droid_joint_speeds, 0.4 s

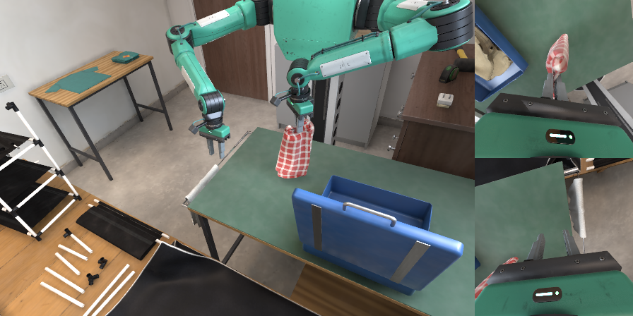R joints 85 32 -105 88 -101 68 -119, 661 -162 912, 14 1 -99, -4 -100 -1, 39. L joints 103 32 -114 112 96 -70 33, 511 109 1005, -3 0 -100, -69 -72 2, 4. Torso joints 708. Base. Camera 1303 418 1610, -61 -46 -65, -52 85 -11

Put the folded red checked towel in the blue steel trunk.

[0.00, 0.00, 0.00, 0.00, 0.00, 0.00, 0.00, 0.65, 0.06, 0.06, -0.05, -0.16, 0.03, 0.00, 0.31, 1.00, 0.000, 0.000, 0.000, 0.000]
